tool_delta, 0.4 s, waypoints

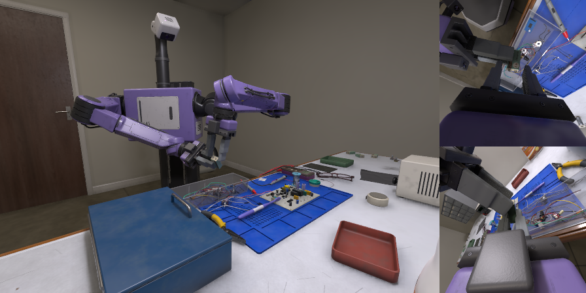R -24 185 678, 76 15 -63, -58 60 -55, 16. L -16 153 654, -19 98 5, 77 18 -61, 44. Camera 294, 0 19 98, 100 1 0

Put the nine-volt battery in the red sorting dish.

R500500500500500500484 L500499500500500500456
